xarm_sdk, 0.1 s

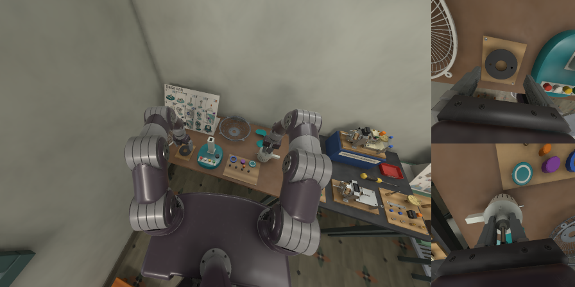R 520 -263 100, 0 0 -100, 19 98 0, 29. L 499 281 79, -1 0 -100, -21 -98 1, 94. Base. Camera 14 9 901, 54 7 -84, 12 -99 0
right.set_servo_cartesian([519.9, -262.6, 99.8, -179.8, 0.1, 169.0])
right.set_gripper_position(266)
left.set_servo_cartesian([499.4, 280.6, 79.3, 179.7, 0.7, -12.0])
left.set_gripper_position(846)
base.move(0.0, 0.0, 0.0)

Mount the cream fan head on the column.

right.set_servo_cartesian([520.0, -262.6, 99.9, -179.8, 0.1, 169.0])
right.set_gripper_position(4)
